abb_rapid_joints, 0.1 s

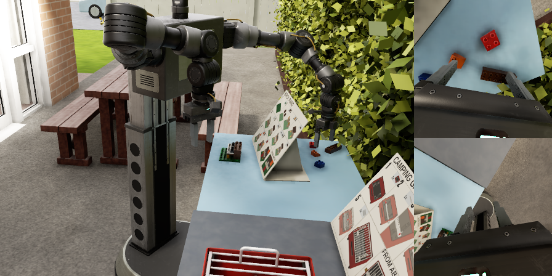R joints 120 47 -117 136 -73 12 12, 394 -300 317, 0 0 -100, -28 -96 0, 46. L joints 82 55 -124 73 -50 6 99, 486 544 51, 0 0 -100, 23 97 0, 110. Torso joints 788. Base. Camera 1056 -1179 804, -54 74 -40, 80 60 3
T_ROB_R: MoveAbsJ [120.4,46.7,-116.7,135.7,-72.9,11.5,12.1], vmax, fine, tool0;
T_ROB_R: g_MoveTo 46.2;
T_ROB_L: MoveAbsJ [82.1,55.4,-124.2,73.4,-49.5,6.3,98.6], vmax, fine, tool0;
T_ROB_L: g_MoveTo 110.0;
Set_torso [787.7];
Set_base [0.0,0.0,0.0];

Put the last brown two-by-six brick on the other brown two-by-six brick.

T_ROB_R: MoveAbsJ [120.5,46.7,-116.7,135.7,-72.9,11.5,12.2], vmax, fine, tool0;
T_ROB_L: MoveAbsJ [80.6,53.7,-124.4,68.4,-48.5,8.8,96.7], vmax, fine, tool0;
